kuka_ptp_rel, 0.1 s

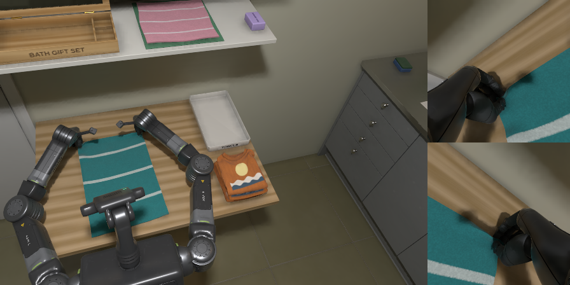R joints 112 19 -79 55 -115 70 -141, 780 -128 13, 0 5 -100, 100 0 0, 0, tips 16 46 120, 21 61 124, 4 60 123, -12 60 122, -28 62 109. L joints 107 21 -68 61 56 -75 39, 769 135 13, 0 -5 -100, -100 -2 0, 0, tips 17 -46 120, 21 -60 124, 4 -57 123, -13 -57 122, -28 -59 109. Torso joints 86. Base. Camera -282 -35 1244, 58 -26 -77, -31 -95 9

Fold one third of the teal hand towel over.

R: PTP_REL {A1 0.00, A2 0.10, A3 -0.02, A4 0.29, A5 -0.04, A6 0.07, A7 0.19}
R: SET_thumb({thumb_x 0.1, thumb_y 0.9, thumb_z 0.1})
R: SET_middle({middle_x -0.2, middle_y -1.2, middle_z 0.5})
R: SET_ring({ring_x 0.0, ring_y -1.0, ring_z 0.0})
L: PTP_REL {A1 -0.02, A2 0.11, A3 0.02, A4 0.30, A5 -0.02, A6 -0.12, A7 0.16}
L: SET_thumb({thumb_x 0.0, thumb_y -1.0, thumb_z 0.1})
L: SET_ring({ring_x 0.0, ring_y 1.7, ring_z 0.0})
L: SET_little({little_x -0.1, little_y 1.5, little_z 0.0})
